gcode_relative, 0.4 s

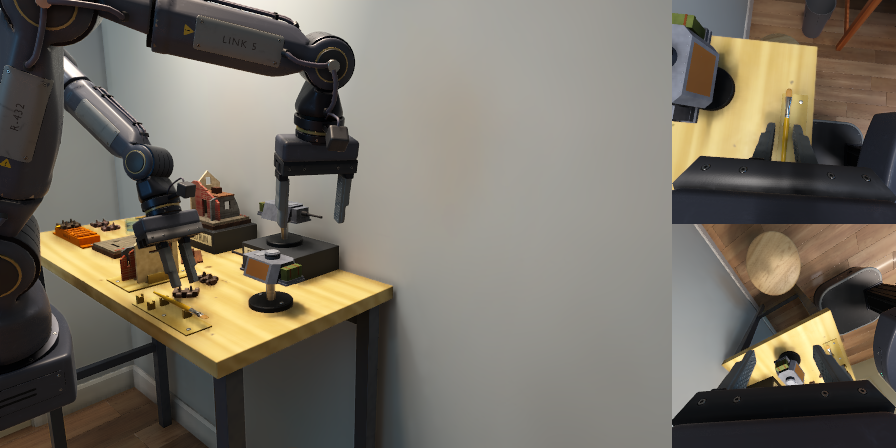R 418 -440 224, 8 19 -98, -91 41 1, 80. L 352 -173 74, 1 -42 -91, -100 -1 -1, 24. Base. Camera -90 -959 389, 71 66 -24, 68 -73 1

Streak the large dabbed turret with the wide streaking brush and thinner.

T2 G91 G1 X-4.0 Y8.5 Z-4.9
